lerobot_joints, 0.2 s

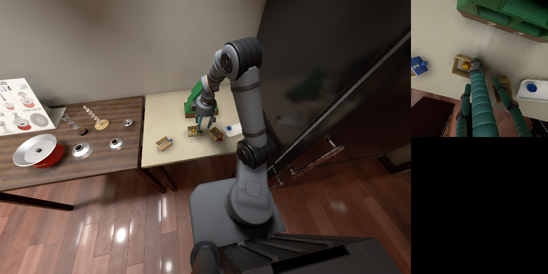R joints 21 -39 29 118 8 35 -63, 520 87 863, 1 16 -99, 84 -54 -8, 74. Torso joints 721. Camera 8 156 1542, 54 -10 -84, -18 -98 0
{"j1.pos": 21.5, "j2.pos": -38.9, "j3.pos": 29.1, "j4.pos": 118.4, "j5.pos": 8.3, "j6.pos": 34.9, "j7.pos": -63.0, "grip.pos": 58, "t1.pos": 721.3}

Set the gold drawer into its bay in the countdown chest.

{"j1.pos": 24.4, "j2.pos": -42.8, "j3.pos": 32.3, "j4.pos": 117.5, "j5.pos": 10.3, "j6.pos": 32.0, "j7.pos": -62.6, "grip.pos": 58, "t1.pos": 720.6}
